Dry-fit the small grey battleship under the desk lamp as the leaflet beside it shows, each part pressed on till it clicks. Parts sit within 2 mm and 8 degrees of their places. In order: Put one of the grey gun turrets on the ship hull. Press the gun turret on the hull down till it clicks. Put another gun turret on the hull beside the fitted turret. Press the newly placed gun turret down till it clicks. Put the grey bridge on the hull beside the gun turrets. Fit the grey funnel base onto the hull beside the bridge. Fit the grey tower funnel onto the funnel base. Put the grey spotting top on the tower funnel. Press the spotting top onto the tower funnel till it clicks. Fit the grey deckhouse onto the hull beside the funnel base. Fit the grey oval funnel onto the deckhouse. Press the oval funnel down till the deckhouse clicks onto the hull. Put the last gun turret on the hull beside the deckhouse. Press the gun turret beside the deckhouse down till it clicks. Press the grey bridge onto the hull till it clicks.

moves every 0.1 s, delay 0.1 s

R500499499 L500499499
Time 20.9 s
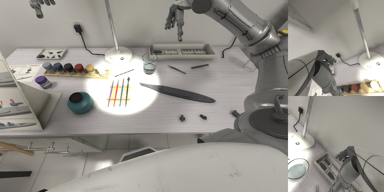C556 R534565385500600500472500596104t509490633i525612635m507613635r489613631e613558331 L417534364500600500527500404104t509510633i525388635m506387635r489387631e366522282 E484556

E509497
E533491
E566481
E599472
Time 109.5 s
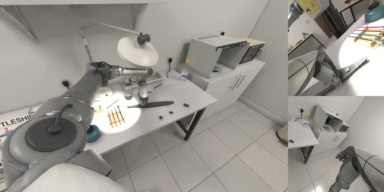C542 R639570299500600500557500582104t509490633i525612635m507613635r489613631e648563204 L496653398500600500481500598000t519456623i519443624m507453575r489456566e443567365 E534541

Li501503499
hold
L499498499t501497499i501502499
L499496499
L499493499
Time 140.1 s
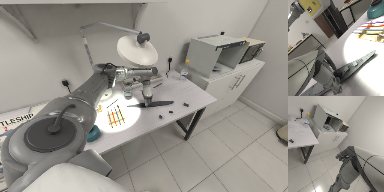C542 R639569299500600500557500582104t509490633i525612635m507613635r489613631e648563203 L503652400500600500483500599014t516470622i518428624m507453580r489457571e451569365 E534541

L499490499
L500490498500499500500t500502501i500498500
L503486496500495500500
L507481494500489500500t500502500
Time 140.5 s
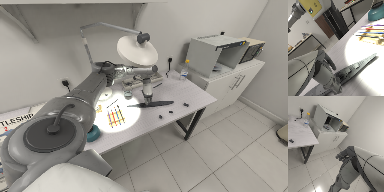C542 R639569299500600500557500582104t509490633i525612635m507613635r489613631e648563203 L503649400500600500482500598014t516471622i517427624m507453580r489457571e449567365 E534541

L511478489500481500500
L515478483500474500500e475483498
L516481479500469499500e469481496
L515484478500466499500
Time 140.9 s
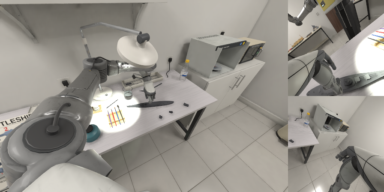C542 R639569299500600500557500582104t509490633i525612635m507613635r489613631e648563203 L508640395499600501457499590017t516472622i518426624m507453580r489457571e441561365 E534541

L514489478499465499500
L513492478500465499500
Re500501503 L513495480500465499500e477482493
L513496481500466499500
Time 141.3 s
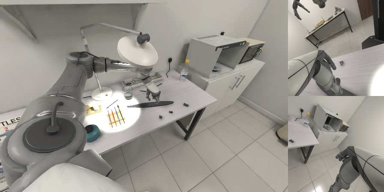C542 R639569299500600500557500582104t509490633i525612635m507613635r489613631e648563203 L515635385498600501415498552017t516472622i518426624m507453580r489457571e424551361 E534541

L512499483500468499500
L512501485501470499500
L513505486501471499500e494507498
L514508486500471498500e492530498
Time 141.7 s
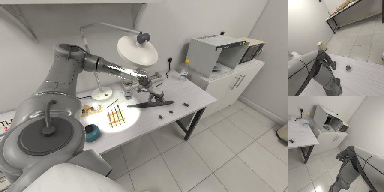C542 R639569299500600500557500582104t509490633i525612635m507613635r489613631e648563204 L520635380498600500401498513017t516472622i518426624m507453580r489457571e421546360 E534541

Re500501501 L513513489500474498500e495539498
L512518493501477498500e501540499
L509520495501484499500
L504518497501491499500
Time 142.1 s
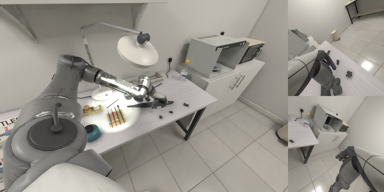C542 R639569299500600500557500582104t509490633i525612635m507613635r489613631e648563204 L526640376499600499403499474017t516472622i518426624m507453580r489457571e419559359 E534541

L501512498
hold
hold
hold
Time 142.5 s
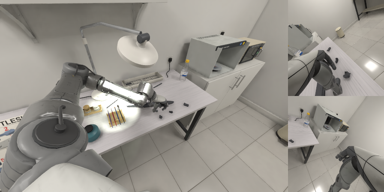C542 R639569299500600500557500582104t509490633i525612635m507613635r489613631e648563204 L527646375500600500406500466017t516472622i518426624m507453580r489457571e420566358 E534541

hold
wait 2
L501502496
L502505493500499500500
L503509490
